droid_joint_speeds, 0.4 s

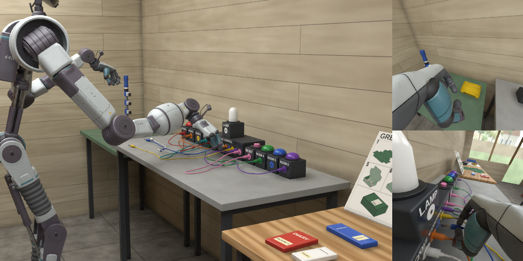R joints 47 14 -26 75 -20 -100 117, 819 -305 39, 37 -9 -92, -13 -99 4, 0, tips 24 44 133, 27 72 135, 9 56 78. L joints 11 51 26 117 48 -80 55, 595 554 301, 30 -36 -88, -76 -64 0, 10, tips 24 -37 133, 26 -80 135, 9 -54 93. Torso joints 539. Base. Camera -360 -2345 553, 45 87 -17, 89 -46 -1

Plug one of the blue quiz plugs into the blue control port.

[0.05, -0.01, -0.02, -0.08, 0.00, 0.07, -0.01, 1.00, 0.000, 0.000, 0.000, 0.000, 0.000, 0.000, 0.000, 0.000, 0.000, 0.00, 0.00, 0.00, 0.00, 0.00, 0.00, 0.00, 0.92, 0.000, 0.000, 0.000, 0.000, 0.000, 0.000, 0.000, 0.000, 0.000, 0.000, 0.000, 0.000, 0.000]
